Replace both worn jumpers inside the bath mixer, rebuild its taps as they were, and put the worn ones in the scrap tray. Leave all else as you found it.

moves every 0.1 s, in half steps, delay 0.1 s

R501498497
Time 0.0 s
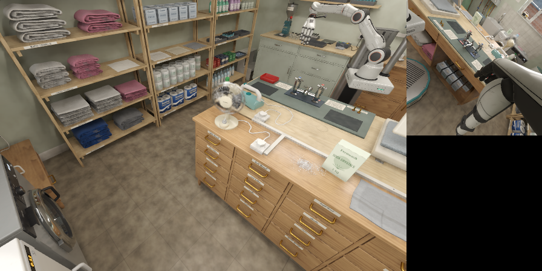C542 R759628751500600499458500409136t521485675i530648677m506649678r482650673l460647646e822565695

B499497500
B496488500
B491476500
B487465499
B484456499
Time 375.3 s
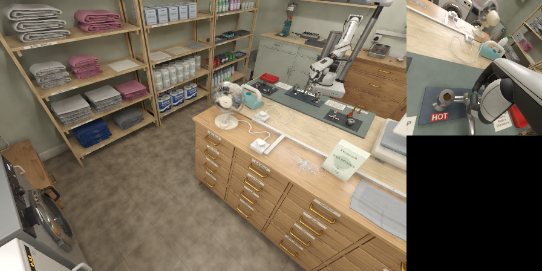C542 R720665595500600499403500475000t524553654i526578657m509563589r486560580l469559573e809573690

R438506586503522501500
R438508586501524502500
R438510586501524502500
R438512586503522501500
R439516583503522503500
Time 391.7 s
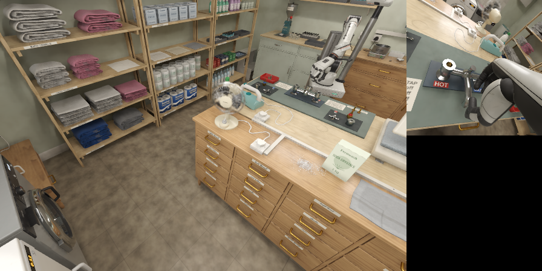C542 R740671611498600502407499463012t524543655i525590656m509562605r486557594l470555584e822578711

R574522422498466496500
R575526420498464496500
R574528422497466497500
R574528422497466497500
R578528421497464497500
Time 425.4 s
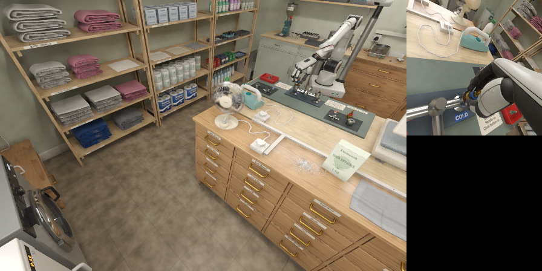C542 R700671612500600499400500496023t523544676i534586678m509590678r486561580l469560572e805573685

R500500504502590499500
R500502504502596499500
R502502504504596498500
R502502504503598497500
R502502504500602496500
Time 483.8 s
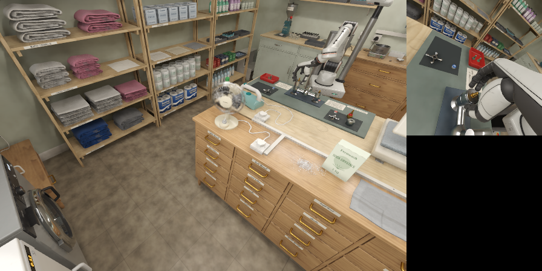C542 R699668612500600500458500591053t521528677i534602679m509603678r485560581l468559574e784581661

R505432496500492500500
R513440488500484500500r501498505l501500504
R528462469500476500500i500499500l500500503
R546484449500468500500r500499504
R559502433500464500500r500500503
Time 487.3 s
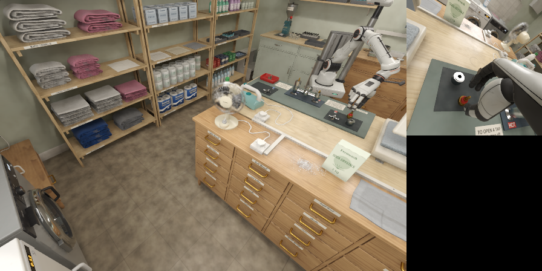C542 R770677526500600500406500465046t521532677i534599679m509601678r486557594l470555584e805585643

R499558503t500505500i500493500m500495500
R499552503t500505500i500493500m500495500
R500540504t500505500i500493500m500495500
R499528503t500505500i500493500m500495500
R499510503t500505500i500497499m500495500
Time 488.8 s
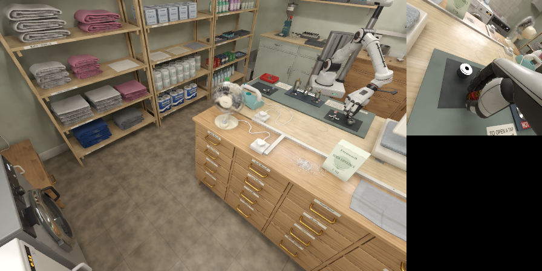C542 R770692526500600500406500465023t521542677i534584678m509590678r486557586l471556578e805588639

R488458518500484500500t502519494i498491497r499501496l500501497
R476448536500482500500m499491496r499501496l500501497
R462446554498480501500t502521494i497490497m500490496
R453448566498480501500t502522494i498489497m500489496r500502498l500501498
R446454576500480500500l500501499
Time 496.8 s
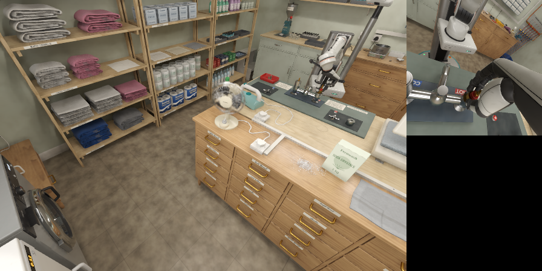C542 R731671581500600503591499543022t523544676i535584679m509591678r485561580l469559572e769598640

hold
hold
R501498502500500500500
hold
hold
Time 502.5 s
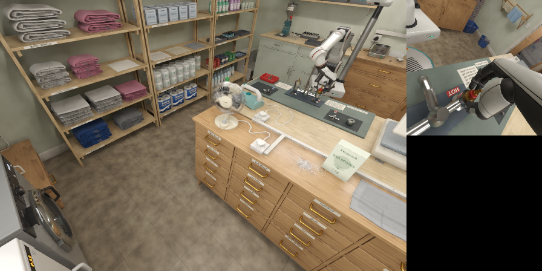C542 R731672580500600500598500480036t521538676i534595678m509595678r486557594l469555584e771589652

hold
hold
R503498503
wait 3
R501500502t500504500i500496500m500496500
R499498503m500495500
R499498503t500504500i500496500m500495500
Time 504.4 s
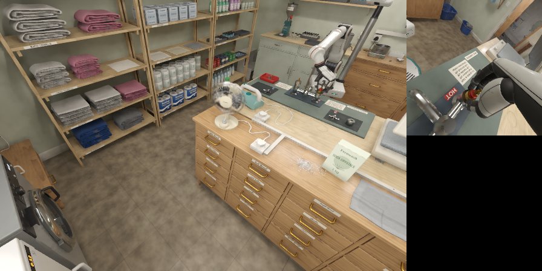C542 R731672580500600501584500446024t521543676i534589678m508588677r486557588l470557579e776584660

R503498503496590502500t503522493i498490497m500491496r500501496l500501497
R503498503496584502500r499501496l500501497
R503498501497580503500r499501496l500501497
R504498500497574503500
R504498500497566503500r500502498l500501498
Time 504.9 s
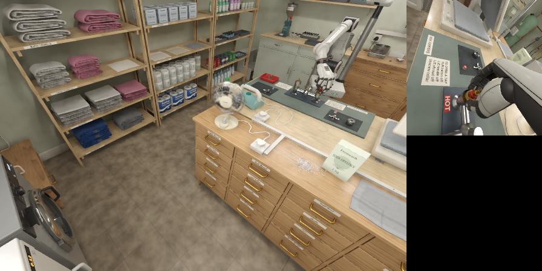C542 R731672581501600501517501401024t520543676i534588678m509587677r486558582l470559574e794575676

R504498500499558503500
R504498500499554503500
R504498498499546503500t504522494r499502499
R504498498501542502500
R502498499501538502500
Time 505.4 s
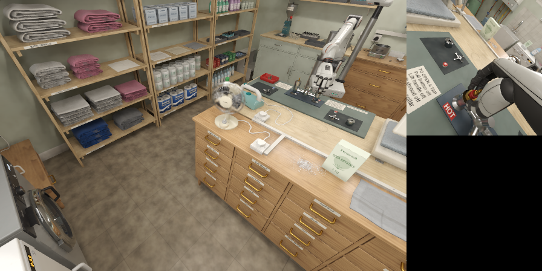C542 R731672581501600500463501407024t519543676i534588678m509588677r486560580l469560572e805573685

R502498499501536502500
R504498498501536502500
R504498498501534502500
R504498498501536502500t506522494
R504498498500540500500
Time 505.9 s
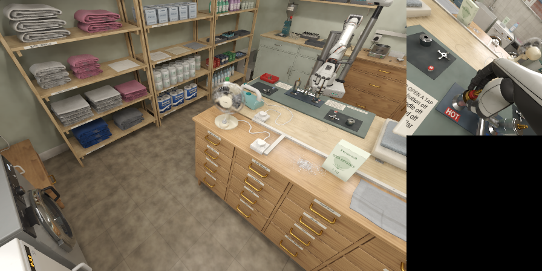C542 R731672581501600501433501426024t519543676i534588678m509588677r485561580l469560572e807573687

R504498498500544500500
R504498498501550502500
R501498497501562502500
R501498497503570501500
R500498496503582501500
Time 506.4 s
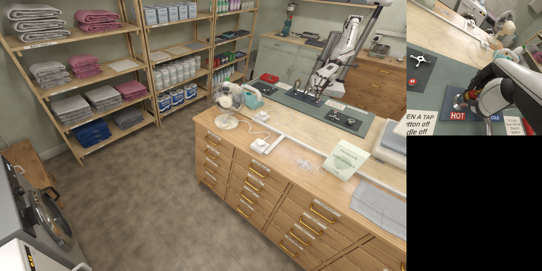C542 R732672581501600499407501464024t520544676i534589678m509588677r485561580l469560572e806573684

R500498496503590501500
R498498496502596499500
R498498496502598499500
R498498496502602499500
R497498499502602499500
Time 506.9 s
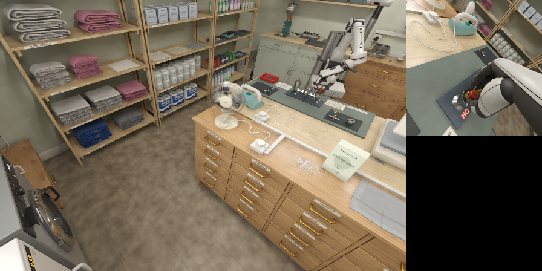C542 R732672581500600499412501547024t520544676i534589678m509588677r485561580l469560572e798577663

R497498499502602499500
R497498499501602497500
R496498500501602497500
R496498502501604497500t506521493i498488496
R496498502499604498500
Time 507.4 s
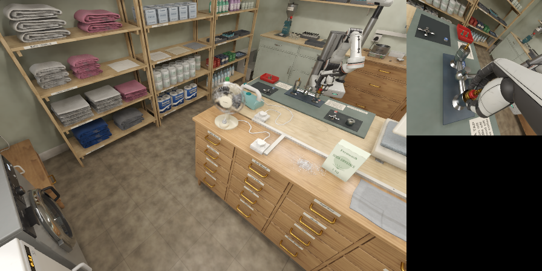C542 R732672580499600500490500600024t521544676i534589678m509588677r485561580l469560572e785590640

R497498503499604498500
R497498503498596496500
R497498503497588497500
R499498503497570499500
R499498503497556499500
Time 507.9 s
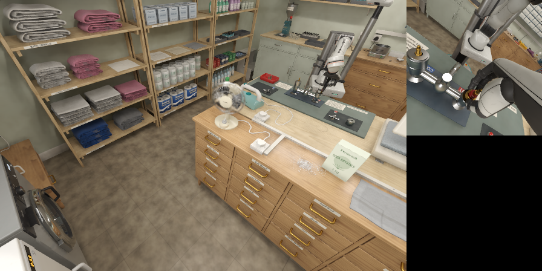C542 R731672580500600500573500568024t522543676i534589678m509588677r485561580l469560572e772598637

R499496503497536499500
hold
hold
hold
R500498504t502511497i499494498m500495498
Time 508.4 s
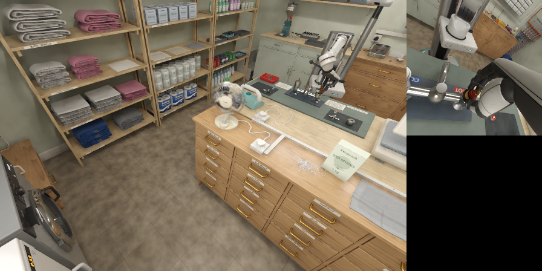C542 R731672580500600500590500544024t522543676i534589678m509588677r485561580l469560572e769597640

R500498504500498500500t499500500i500499500m500499500
R500498504500494500500t500499500i500501500m500501500
R500498504500488500500t500499500i500502500m500502500
R499498503500478500500t501499500i500502500m500503500
R499498503501466502500t501498500i500503500m500503500
R501500502501448502500
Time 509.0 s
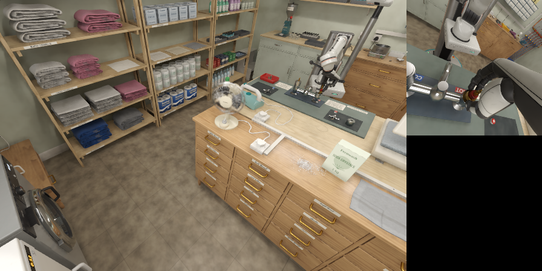C542 R731672580501600499585500553029t522541676i534591678m509591678r485561580l469560572e770598639

R503500501500430500500m500501499
R502500499501414502500
R503498501503404501500m500501500r501498503l500498503
R503498501503398501500m500501501r501497504l500497503
R503498501502398504500t499500500r501497504l500497504
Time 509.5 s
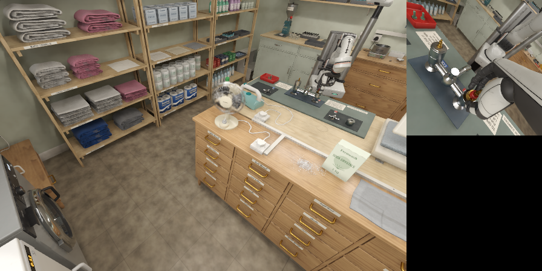C542 R731672580501600499530501595033t522539676i534594678m509593677r486560580l469559573e778596636

R503496501502394504500i500501500m500501500r501497504l501497504
R503496501501396502500t499499500r500497505l501499507
R503496501501396502500r499500508
R503498503499394503500r499501506
R503496503499398503500r499501505l501500503
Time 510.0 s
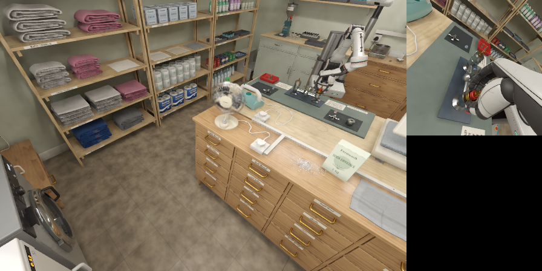C542 R731672580501600501437500577035t521538676i534595678m509594678r486556589l469555581e793582651

R503498503498400501500
R503498501498402501500
R503498503496402502500
R503496503496410502500
R503496503496424500500
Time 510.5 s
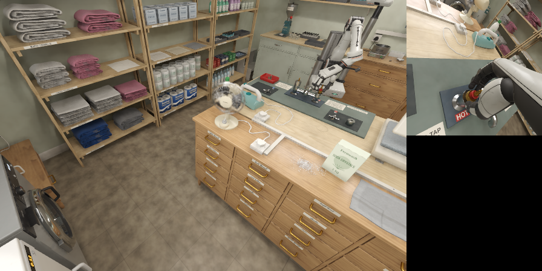C542 R731672580501600502400501493035t521538676i534595678m509594678r486557594l470555584e803574677

R501498502496434500500
R499498503496442500500
R499496503496452500500
R499496503496458500500
R501496502497462499500
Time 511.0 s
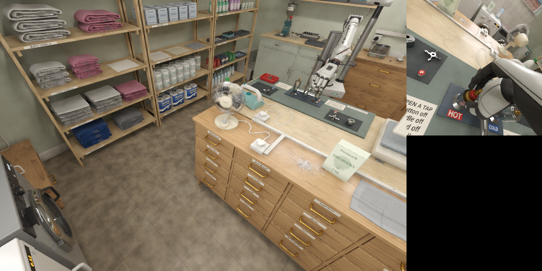C542 R732672581500600502423501436035t521538676i534595678m509594678r486557594l470555584e807573687

R500498500497466499500
R498500501497468499500
R498500501497466499500
R498498501499464498500
R500498500499462498500
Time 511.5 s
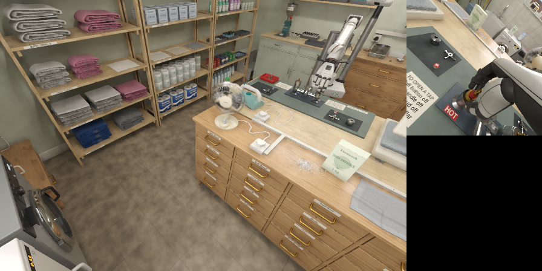C542 R732672581499600501450501414035t521538676i534595678m509594678r486557594l470555584e807573687

R500498500497458499500
R499500503499454498500
R498498501499448498500
R500498500499442498500
R500498500499434498500
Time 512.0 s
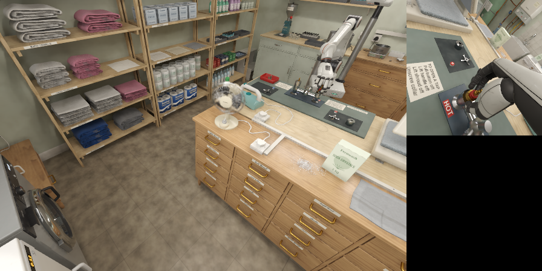C542 R731672581499600501490501400035t521538676i534595678m509594678r486557594l470555584e801574681

R498500501499428498500
R498500501501420497500
R498500501503412497500
R500500500503410497500
R500500500503412497500
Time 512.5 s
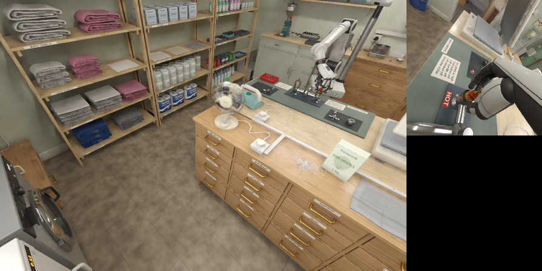C542 R731672581498600499560501420035t521538676i534595678m509594678r486557594l470555584e785578669

R501500502503414497500
R500500500503428497500
R500500500504450498500
R501500502506476498500
R502500504504494498500
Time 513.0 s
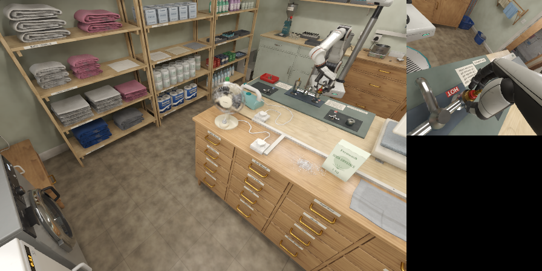C542 R731672580499600498597501478035t521538676i534595678m509594678r486557594l470555584e772588654

hold
hold
Rt500504500i500496500m500497500
R503498501502500499500t500505500i500495500m500496500
R503498501502502499500m500496500
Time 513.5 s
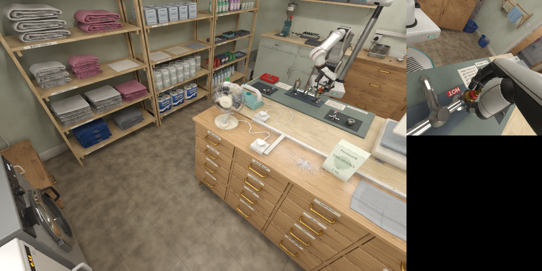C542 R731672581500600499598500480032t521540676i534593678m509593678r486557594l470555584e772589653

Rt500500501i500495500m500496500
R501498502500502500500t500499500i499500500m500496500
R501498502500504500500t500504499i499499500m500499500
R501500502500508500500t501513496i499495498m500496498r500501497l500501498
R501500502498514501500t502521494i499491497m500493496r500500496l501500496
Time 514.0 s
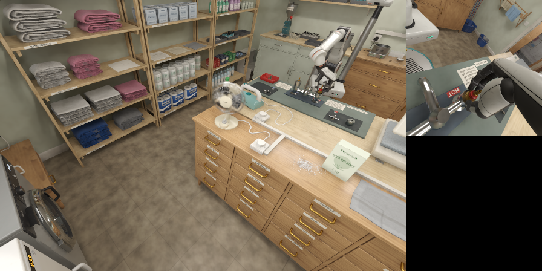C542 R731672581500600500597500477027t521541677i533590678m509590678r486557594l470555584e771589653

R501498502498528501500t502523493i499489497m500491496r500500496l501501496
R501498502500546500500r500500496l501501496
R503498501498568501500m499491497r500500496l501501496
R503496503498584501500i498490497r500501496
R503498503496590502500r500501496l500501497
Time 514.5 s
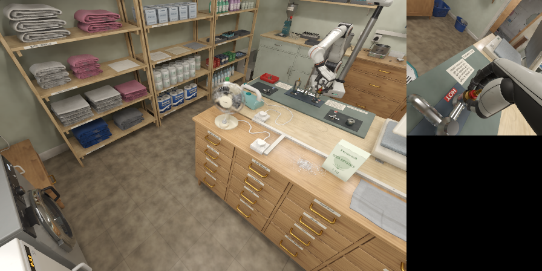C542 R731672581500600501579501439024t521543676i534588678m509589677r486557587l470557578e776584660

R503498501496592502500t503521494r500501496l500501497
R503498501497586503500
R503498501497582503500r500501497l500501497
R503498501497574503500
R503498501499566503500r500502498l500501498
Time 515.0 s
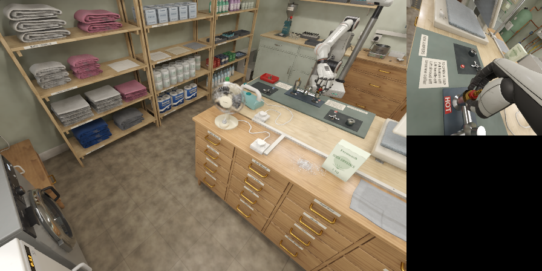C542 R731672581501600501509501400024t521543676i534588678m508589677r486558582l469558574e795575676

R503498501499558503500
R503498501499550503500r499502499
R503498501499546503500
R503498501499542503500r499502499
R503498501501538502500
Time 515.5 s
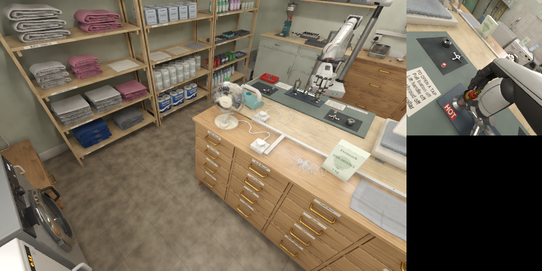C542 R732672581501600500459501409024t521543676i534588678m508589677r486560580l469559572e805573685

R502498499501536502500
R502498499501534502500
R503498501501534502500
R502498499501536502500
R502498499501538502500
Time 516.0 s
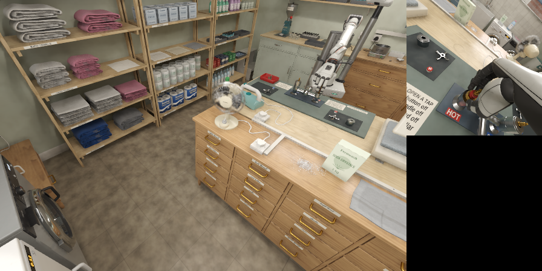C542 R732672581501600500430500428024t521544676i534589678m508589677r485561580l469559572e808573688

R502498499503544501500
R500500500502552499500
R500498500500562500500
R500498500501572502500
R500498500503582501500
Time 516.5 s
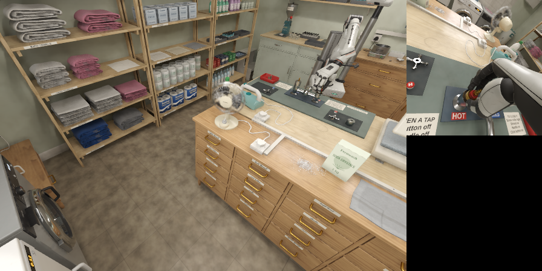C542 R732672581501600499404501471024t521544676i534589678m508589677r485561580l469559572e806573685

R500498500503590501500
R499498498502596499500
R497498499504600498500
R498498501504600498500
R498498501502602499500
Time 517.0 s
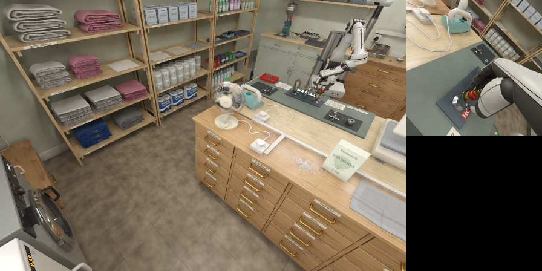C542 R732672580500600499417500555024t521543676i534589678m508589677r485561580l469559572e798577663

R498498501501604497500
R498498501501602497500
R499498503501606497500
R499498503501604497500
R499498503499604498500
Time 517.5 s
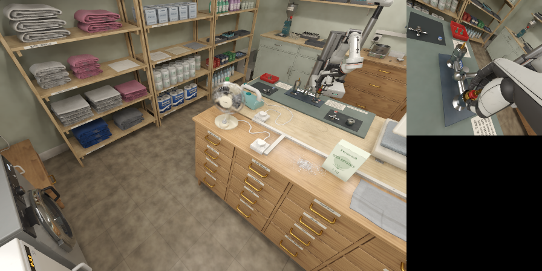C542 R731672580499600500500500600024t521543676i534589678m508589677r485561580l469559572e785590640

R499498503499602498500
R499498503498598496500
R499498503497586497500
R500498504497572499500
R502498504497556499500
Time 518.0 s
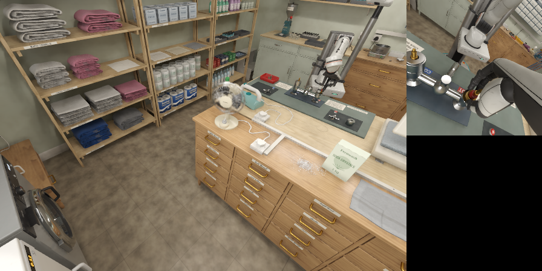C542 R731672580499600501578500563024t521543676i534589678m508589677r485561580l469559572e772598637

R501498502497536499500
R501498502497516499500
hold
hold
Rt502516496i498492498m500493498
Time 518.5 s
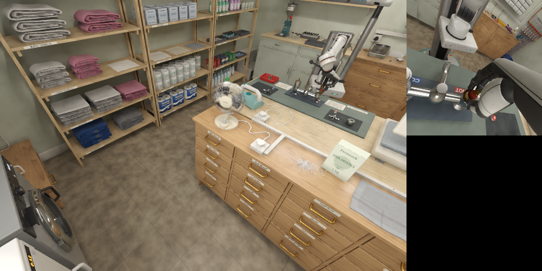C542 R731672580500600500590500544024t521543676i534589678m508589677r485561580l469559572e769597640

R501498502500498500500t501505499i499497499m500498499
R501498502500494500500t500499500i500501500m500501500
R501498502500490500500t500499500i500501500m500501500
R501498502500480500500t500498500i500502500m500502500
R501498502500466500500t500498500i500502500m500502500
R501500502500446500500t500497500i500503500m500503500
